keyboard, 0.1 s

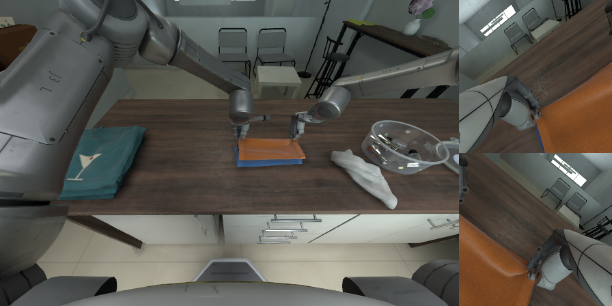R 288 474 515, -2 100 -10, -9 10 99, 0, tips 16 35 133, 24 50 134, 6 51 135, -11 52 131. L 56 475 503, 4 99 -9, 3 -10 -100, 0, tips 19 -51 130, 24 -64 136, 6 -62 135, -11 -55 132. Base. Head 0 49. Camera 1378, 0 75 66, 100 0 0

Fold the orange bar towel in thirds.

R> thumb -1 -3 3 index 1 2 2 middle 0 3 1 ring 0 2 1 L> thumb -1 3 2 index 1 -2 2 middle 0 -1 1 ring 0 -2 0
